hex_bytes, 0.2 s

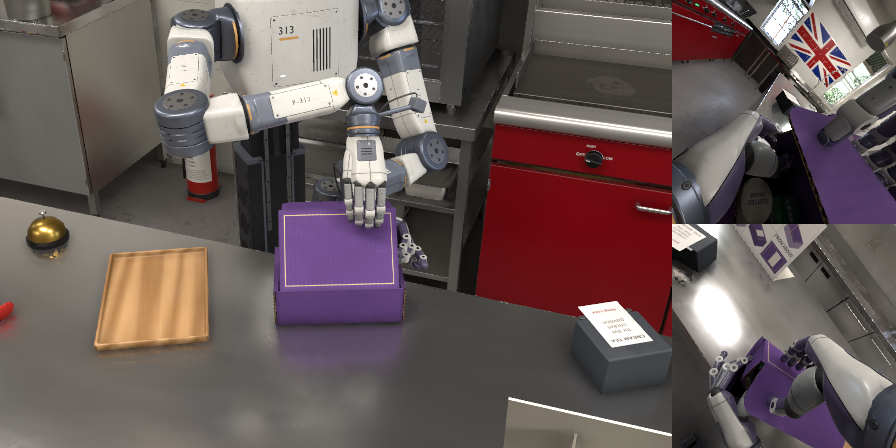R 71 737 1275, 0 99 11, 7 11 -99, 58, tips 15 10 124, 21 83 125, 4 83 125, -13 84 121, -27 86 109. L 115 824 1257, 12 13 -98, -99 -3 -12, 0, tips 14 -42 123, 22 -54 123, 4 -55 123, -13 -107 121, -30 -99 105. Camera 921, 0 52 86, 100 -1 0

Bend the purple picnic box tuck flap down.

7FD8738917977FA80170580080E7FF800800800800800800800800800800800800800801800800800800FFF800800800800800800800800800800800800800800800
